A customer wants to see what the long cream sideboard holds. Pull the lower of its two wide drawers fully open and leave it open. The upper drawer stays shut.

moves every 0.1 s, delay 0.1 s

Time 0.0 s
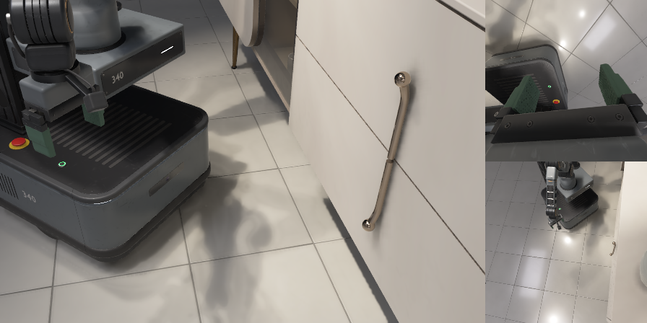C537 R433614416500600500448500415094e422508479

hold
R500503500
R500510500e500509500
R500518500e500518500
R500522500e500522500
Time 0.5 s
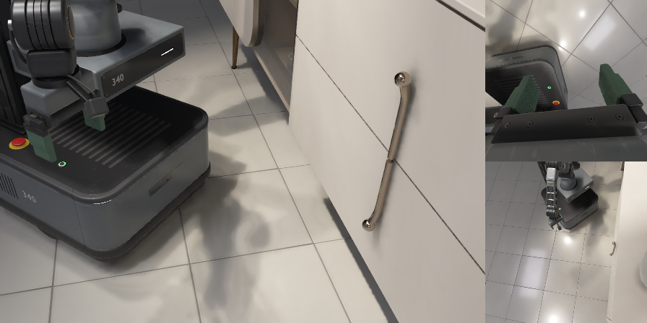C537 R433619416500600500448500415094e422512478

R500523500e500522499
R500523500e500522499
R500518500e500520502
R500509500e499513504
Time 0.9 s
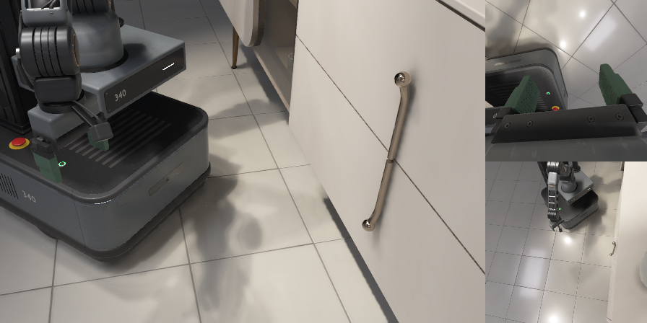C537 R433628416500600500448500415094e422522478

hold
hold
hold
hold
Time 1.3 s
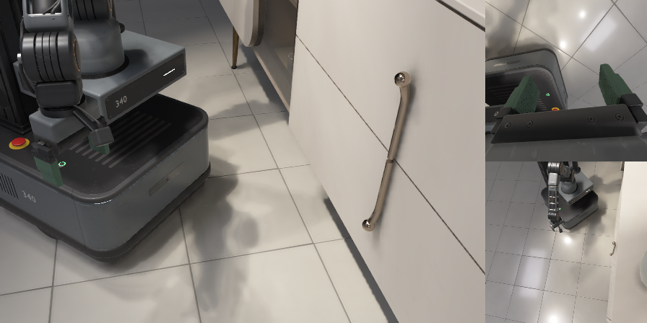C537 R433629416500600500448500415094e422523479

R502501499
R512503497499498498500
R524505493498497497496
R536507489497495495500
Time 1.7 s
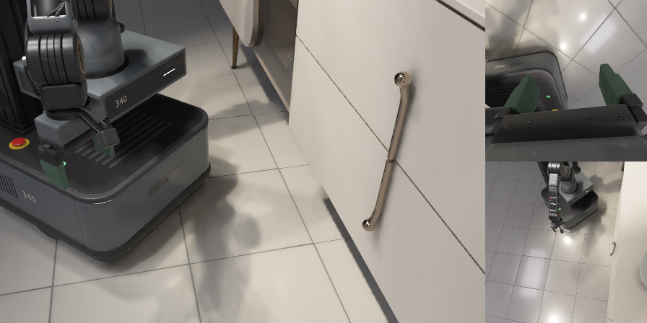C537 R438630415502600499450500413094e424524477

R546509487496493493494
R549509487495493493500
R550509486495492492500
R550510486495492492497
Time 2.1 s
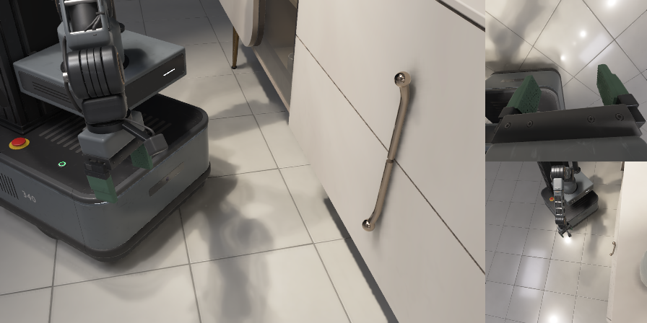C537 R460634409513599494460499408088e431529472

R550510487495492491494
R550509487495491491500
R550509487494491491497
R550510488494491490500
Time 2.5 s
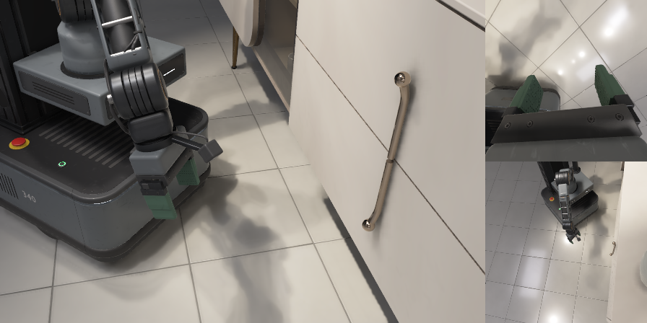C537 R482638404527596489472497404079e440536468

R551510488494490490497
R551509488493490490500
R551509488493489489496
R549509490493488488500
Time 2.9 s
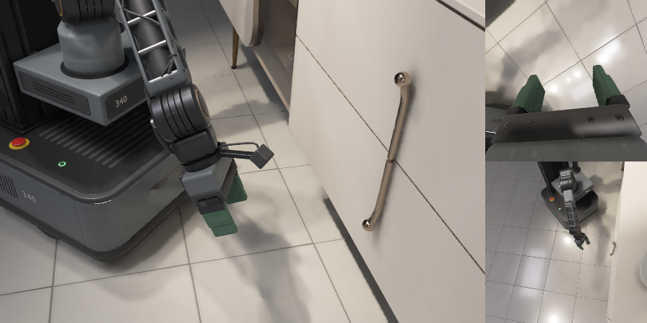C537 R505643399543589486486491401072e448546463

R547509491493488488496
R544508492493489488500
R541508493493489488496
R536507494492488488500
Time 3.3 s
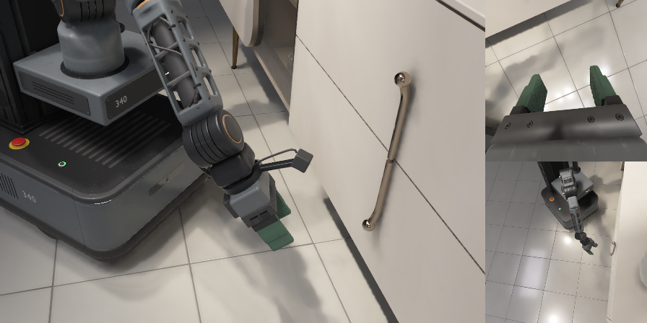C537 R524647396560579487502483402064e455558459

R533506496492488488496
R530505498493488488500
R526505499493489488500
R520504499493490489500
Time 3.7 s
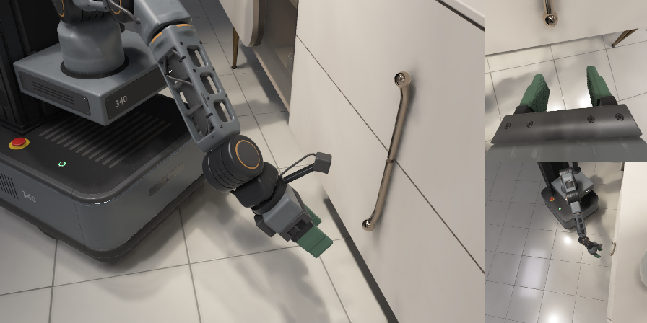C537 R538649395575565492515471406060e459570457

R515503500495491491496
R510502501496493493500
R506502501497496495500
hold
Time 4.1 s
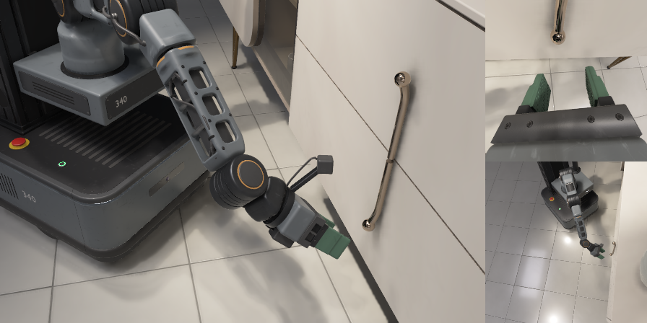C537 R543651396583556496521463410056e460577456

R501500500
hold
hold
R511499503500499500491
R522498506500499500483
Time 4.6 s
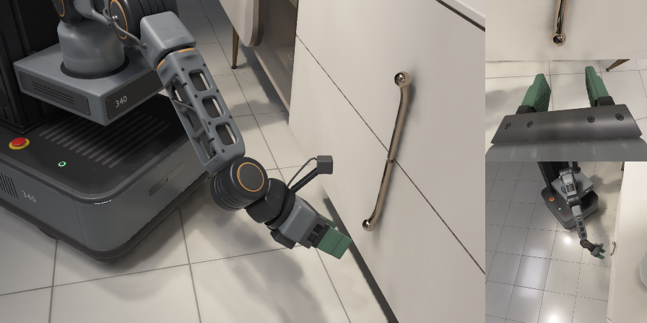C537 R544650396583556496521463410056e460578456

R525498508
R524498507
R521499505
R515500503
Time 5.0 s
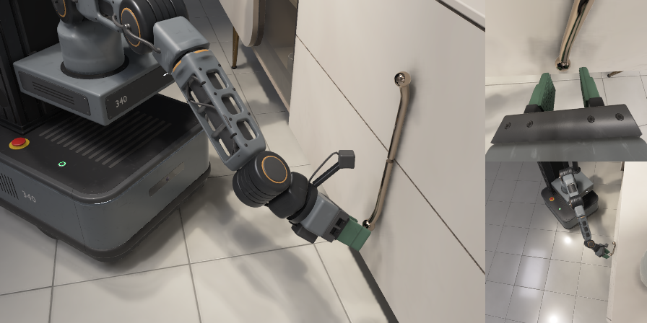C537 R554650399583556497522463410039e465584459

R508500502
hold
R500500500
R499500499500500500461
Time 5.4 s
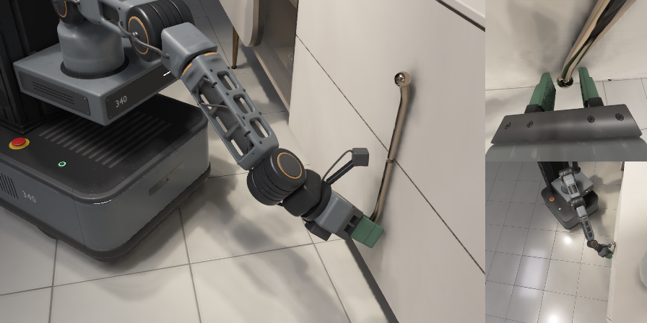C537 R558650400583556497522463410039e466585459

hold
R500500500
hold
hold
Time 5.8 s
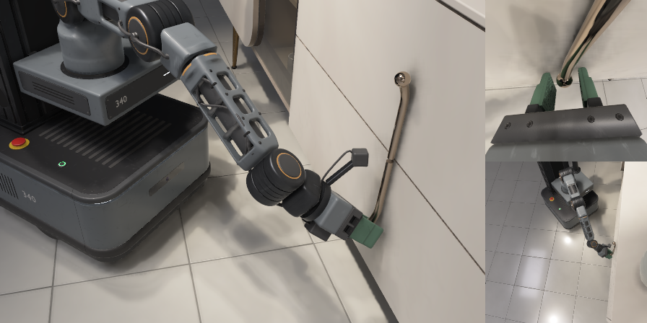C537 R557650400583556497522463410028e466585459

hold
hold
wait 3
R498500500
R494500499
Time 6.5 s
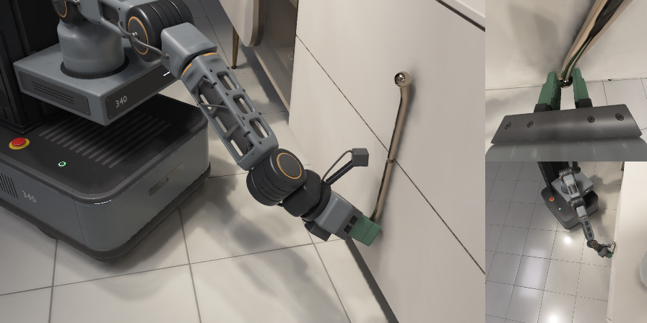C537 R557650400583556497522463410021e466585459

R488500497
R481500496
R474500495500499500500
R469500493500498500500
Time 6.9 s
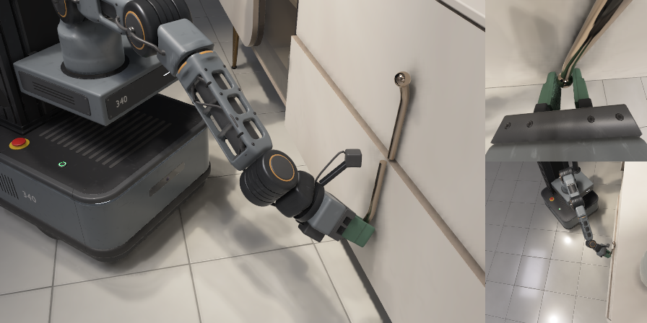C537 R552650398583556497522462410021e464581458

R464500491
R459500490
R455500489
R452500488
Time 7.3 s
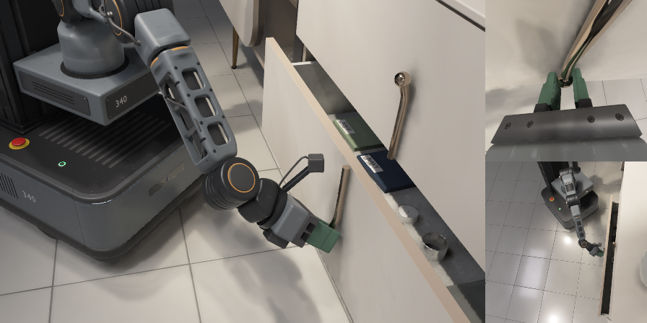C537 R535650394583555498523462410021e456573454

R450500487
R448500486
R448500486500501501500
R447500487500502501500
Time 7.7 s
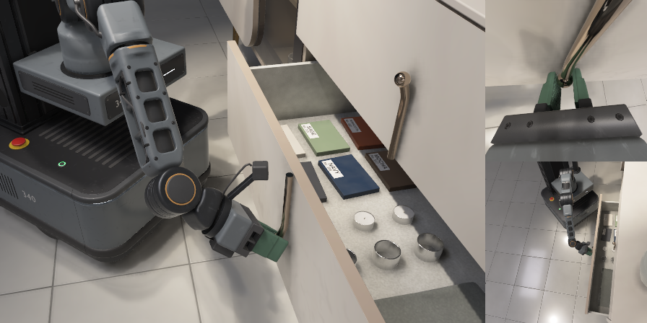C537 R513650389583556498523462410021e445568450

R448500487
R448500487
R450500487
R452500488
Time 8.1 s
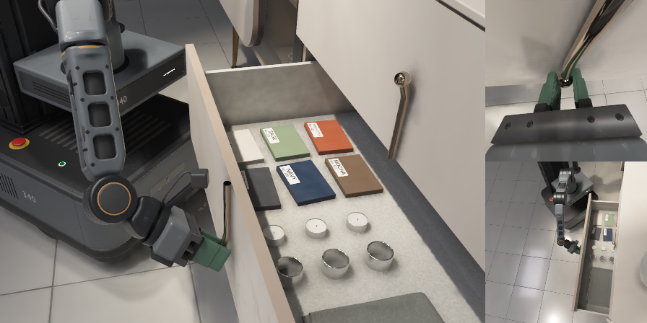C537 R490650384583556498523462410021e433566446

R457500489
R464500491
R473500493
R480500494
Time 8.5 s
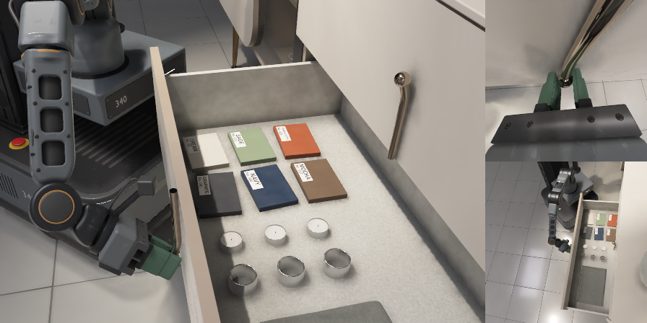C537 R474650380583556498523463410021e424566445

R486500496
R489500496
R492500497
R494500498
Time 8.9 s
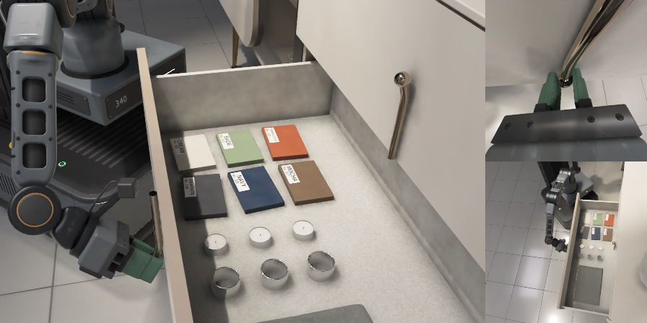C537 R470650379583556498523463410021e422567444

R495500498
R495500498
R495500498
hold
R494500498
R495500498500501500540
R496500498500501500540
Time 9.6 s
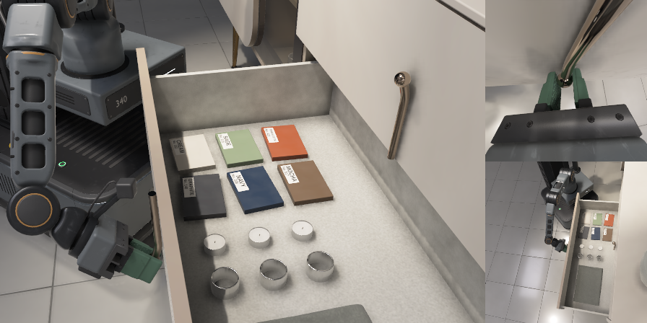C537 R470650379583556498523463410021e422567444

R496500498500501500540
R498499499500501500540
R500499500500500500540
R498500500500499500540
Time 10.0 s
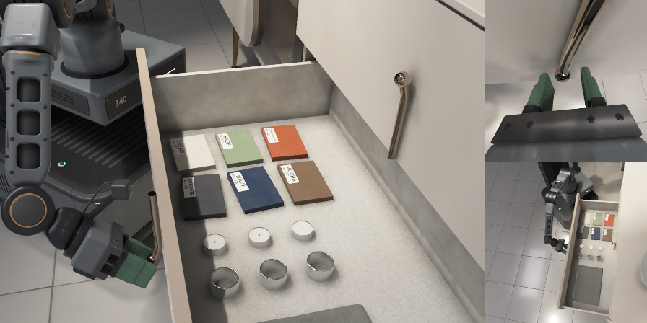C537 R468649378583556496521462410053e421567444

R491500499500500500540
R483499497500500500532
R474495494
R464492492
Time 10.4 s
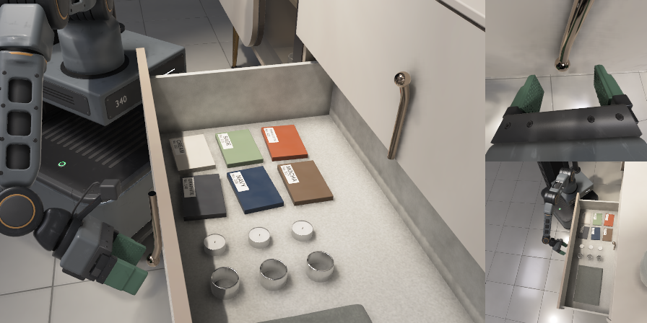C537 R461649377583556497522463410089e417567444

R463489491
R468487492
R478490495
R490495498
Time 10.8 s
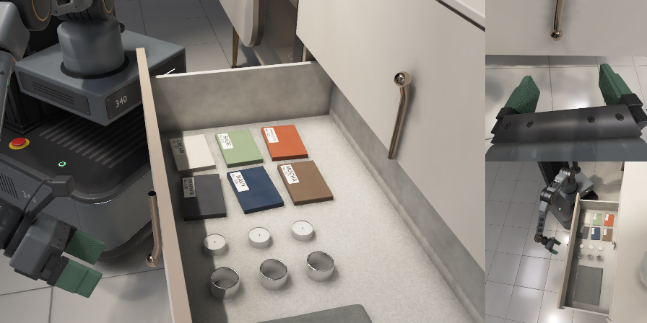C537 R447644373583556497522462410094e410567444

hold
hold
hold
hold
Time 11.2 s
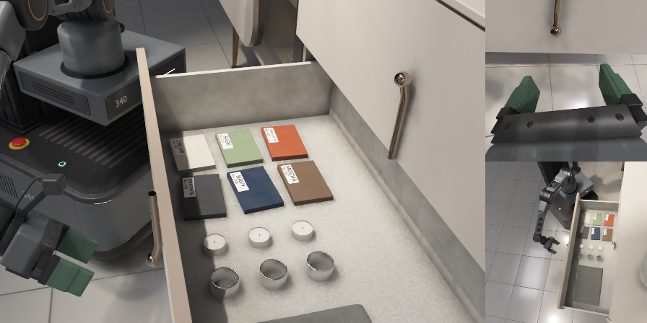C537 R447643373583556497522463410094e410567444

hold
hold
hold
hold
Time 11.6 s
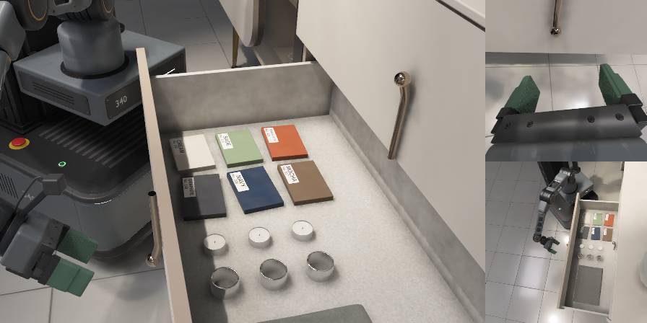C537 R447643373583556497522463410094e410567444

done
